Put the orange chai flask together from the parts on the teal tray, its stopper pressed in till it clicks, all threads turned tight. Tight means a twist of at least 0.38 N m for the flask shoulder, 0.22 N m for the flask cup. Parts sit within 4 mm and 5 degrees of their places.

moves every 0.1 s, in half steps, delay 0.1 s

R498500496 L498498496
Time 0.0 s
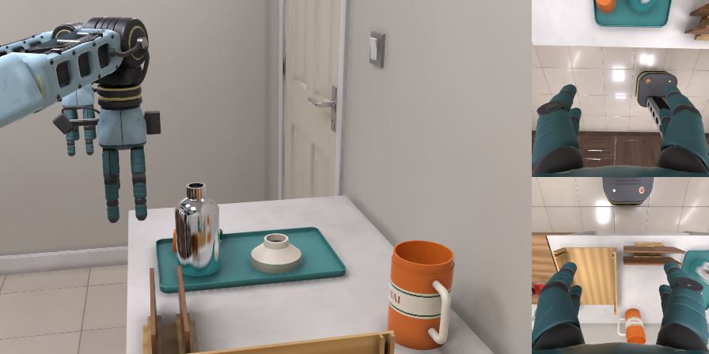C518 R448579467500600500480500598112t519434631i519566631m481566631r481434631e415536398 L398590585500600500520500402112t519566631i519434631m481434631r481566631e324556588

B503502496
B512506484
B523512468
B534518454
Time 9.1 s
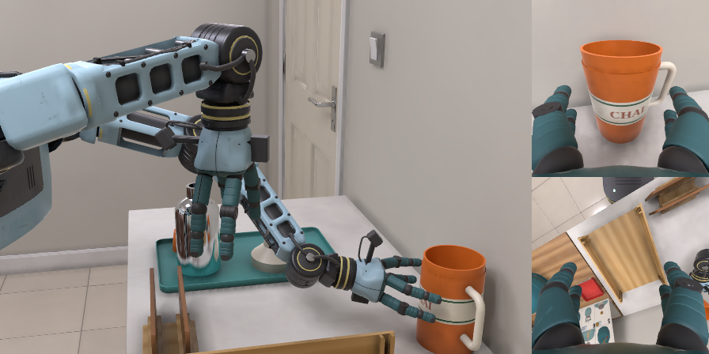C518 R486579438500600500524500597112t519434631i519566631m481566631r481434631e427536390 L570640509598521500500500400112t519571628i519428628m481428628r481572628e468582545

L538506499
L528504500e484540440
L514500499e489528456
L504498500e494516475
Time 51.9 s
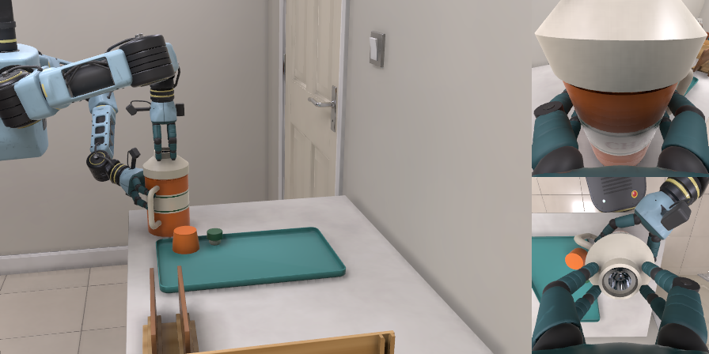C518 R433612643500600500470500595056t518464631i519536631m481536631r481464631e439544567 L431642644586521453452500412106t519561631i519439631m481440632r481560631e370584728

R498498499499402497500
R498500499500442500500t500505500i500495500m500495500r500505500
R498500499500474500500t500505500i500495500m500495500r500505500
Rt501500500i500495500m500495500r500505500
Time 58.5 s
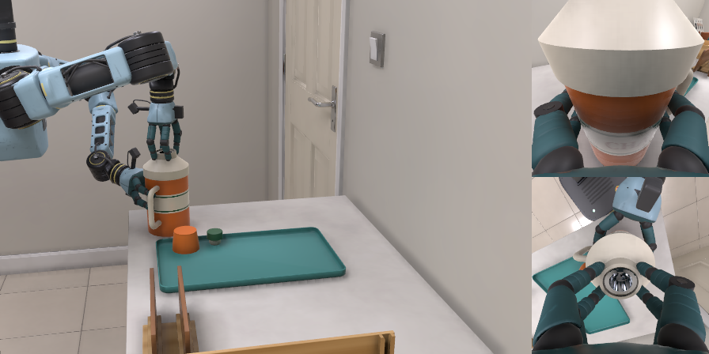C518 R434613643500600500530500596039t519473630i519528631m481528631r481472631e438542568 L431642644586521453452500412106t518561631i519439631m481440632r481560631e370584729

R498500499502624501500
R500500500500624500500e493482508
R500500500500624500500
R500500500500624500500e490478508
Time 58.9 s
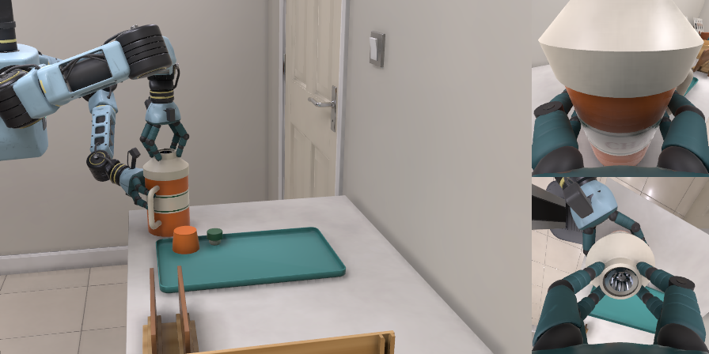C518 R433613643500600500586500550039t519473630i519528631m481528631r481472631e437539569 L431642644586521453452500412106t518561631i519439631m481440632r481560631e370584728

R498500499502624501500
R498500499502624501500
R498500499500624500500e489478507
R500500500500620500500
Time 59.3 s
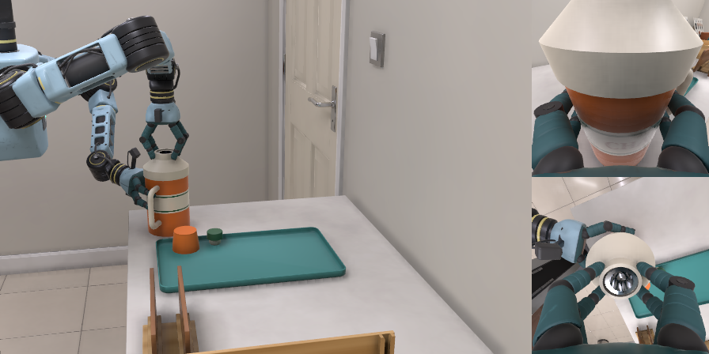C518 R433613643500600500598500479039t519473630i519528631m481528631r481472631e435536569 L432642644586521453452500412106t518561631i519439631m481440632r481560631e370584728

R500500500501598498500
R498500499501572498500
R498500499500542500500 L498500499
hold
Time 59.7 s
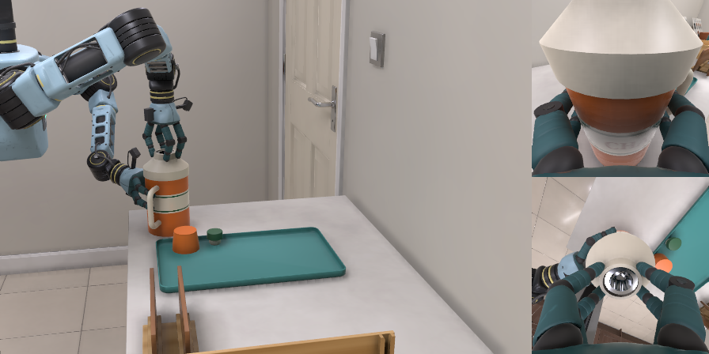C518 R433613643500600500569500427039t519473630i519528631m481528631r481473630e434532571 L431642644585521452451500413106t518561631i519439631m481440632r481560631e370584729

hold
hold
R500500500501504498500t500517495i500473491m500473490r500525491
R500500500501502498500t500506499i500491498m500490498r500509498
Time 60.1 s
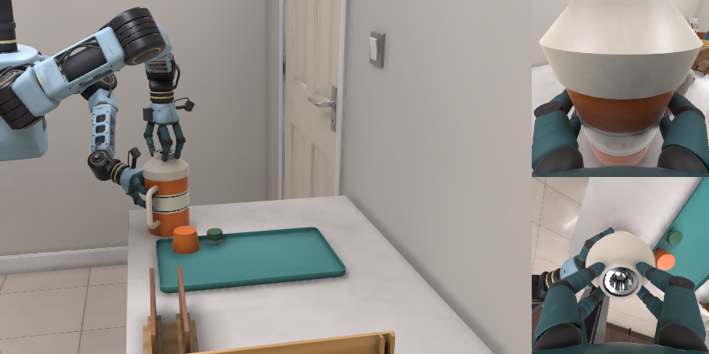C518 R433613643500600499564500423039t519473630i519528631m481528631r481473630e434532571 L431642644584521451450500414106t518561631i519439631m481440632r481560631e370583729

Rt500499500i500501500m500501500r500499500
R501496498500502500500t500497500i500503500m500503500r500497500
R501484498t500495500i500505500m500504500r500495500
R501466498t500503500i500495499m500494499r500505499e492484493
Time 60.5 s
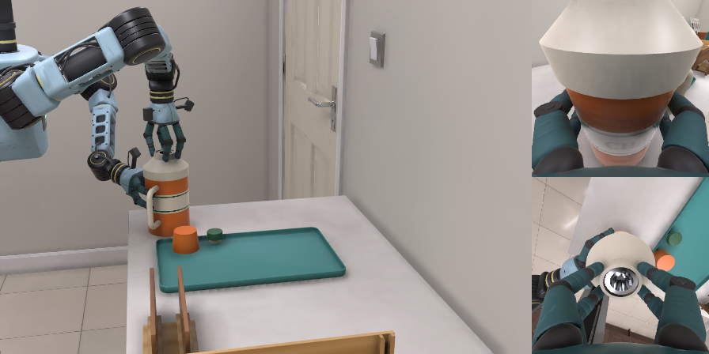C518 R433613643500600500565500424043t519471630i519530631m481531631r481471631e434532571 L431642644585521452450500413106t518561631i519439631m481440632r481560631e370583729

R507442492500504500500t500514497i500479495m500479495r500521495e489476484
R517428482500504500500t500523494i500467489m500467489r500533489e487474471
R544438461500506500500t500522492i500467486m500468486r500532486
R570460439500508500500t500491503i500512504m500512504r500487504
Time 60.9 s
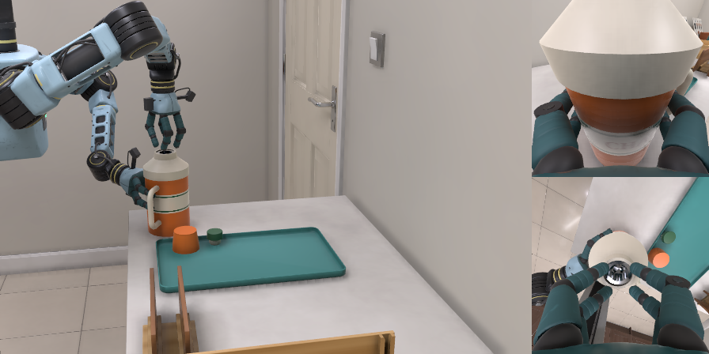C518 R435605642500600500563500423015t519482628i519514627m481514627r481486627e432529568 L431642644586521453452500413106t518561631i519439631m481440632r481560631e370584729

R588484424500510500500
R594500418500512500500
R593518420500512500500i500511503e504524449
R587538426498514499500
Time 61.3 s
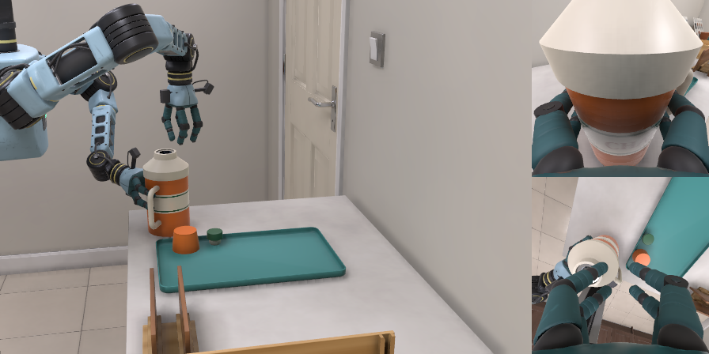C518 R446600633500600501560501420027t519476630i519519630m481520630r481480630e432531557 L431642644586521453452500412106t518561631i519439631m481440632r481560631e370584729

R574566437498514499500
R560590449498514499500
R543610463498512499500e522560490
R527618474499512497500e523564500
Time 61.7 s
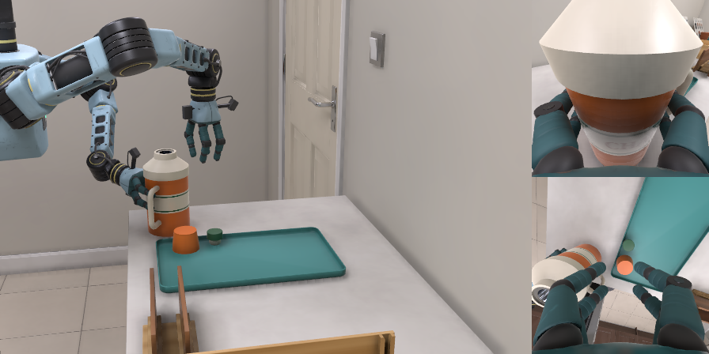C518 R462609620499600501552501415036t519474631i519526631m481526631r481474631e434536551 L431642644586521453452500412106t518561631i519439631m481440632r481560632e370584729

R514624485499512497500e523562509
R504622493499510497500e521562512
R499610497501508498500e520566514
R497594501501506498500
